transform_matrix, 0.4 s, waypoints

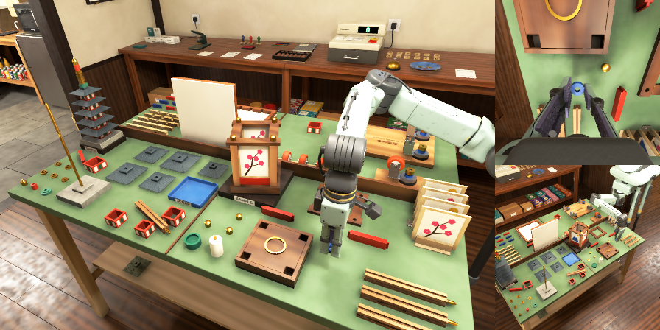R 621 305 76, 0 0 -100, -11 -99 0, 21. Base. Camera 615 829 642, 30 -77 -56, -94 -33 -5
matrix: 0.994 -0.111 -0.002 0.621 -0.111 -0.994 0.005 0.305 -0.003 -0.005 -1.000 0.076; gripper: 0.021
base: 0.000 0.000 0.000

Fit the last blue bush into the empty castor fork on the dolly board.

matrix: 0.994 -0.111 0.001 0.619 -0.111 -0.994 -0.004 0.242 0.002 0.004 -1.000 0.114; gripper: 0.014
